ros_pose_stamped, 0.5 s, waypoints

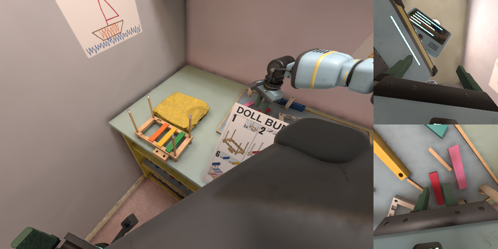R 438 -608 52, 0 0 -100, 99 -15 0, 33. L 225 92 306, 0 -20 98, 77 63 13, 110. Base. Head -30 50. Camera 160 -38 550, 56 -32 -76, -50 -87 0
right_pose: {position: {x: 0.4377, y: -0.6083, z: 0.0523}, orientation: {x: -0.759, y: -0.651, z: 0.002, w: 0.000}}
right_gripper: {position: 0.0331}
left_pose: {position: {x: 0.2247, y: 0.0922, z: 0.3056}, orientation: {x: 0.091, y: 0.041, z: -0.420, w: 0.902}}
left_gripper: {position: 0.1100}
base: {forward: 0.0000, left: 0.0000, turn_left: 0.000}
head: {pan: -0.525, tilt: 0.871}

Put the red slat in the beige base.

right_pose: {position: {x: 0.4364, y: -0.6178, z: 0.0228}, orientation: {x: -0.758, y: -0.652, z: 0.001, w: 0.000}}
left_pose: {position: {x: 0.2248, y: 0.0922, z: 0.3058}, orientation: {x: 0.091, y: 0.041, z: -0.420, w: 0.902}}
base: {forward: 0.0000, left: 0.0001, turn_left: 0.000}
